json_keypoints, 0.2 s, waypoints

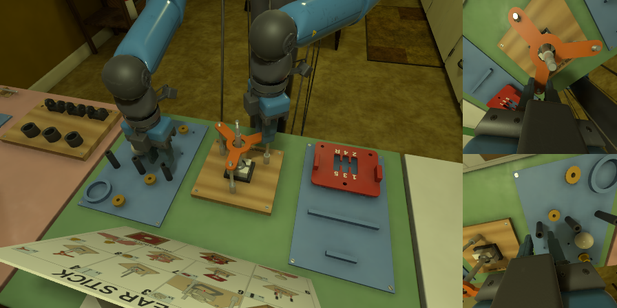R 428 -169 84, 0 0 -100, -1 -100 0, 32. L 332 58 129, 0 -1 -100, -80 -60 0, 23. Base. Camera 738 123 558, -59 -22 -77, -28 96 -6
{"right": {"points": [427.8, -169.3, 203.7, 428.2, -143.6, 83.7, 427.9, -195.3, 83.8]}, "left": {"points": [331.1, 59.3, 248.6, 314.3, 45.2, 128.7, 349.2, 71.1, 128.6]}, "base": [0.0, 0.0, 0.000]}

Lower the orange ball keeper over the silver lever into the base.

{"right": {"points": [427.0, -169.2, 204.5, 427.7, -143.0, 84.5, 427.7, -194.7, 84.4]}, "left": {"points": [331.7, 59.2, 242.2, 318.9, 48.0, 122.3, 346.0, 68.1, 122.2]}, "base": [-0.2, -0.3, 0.000]}
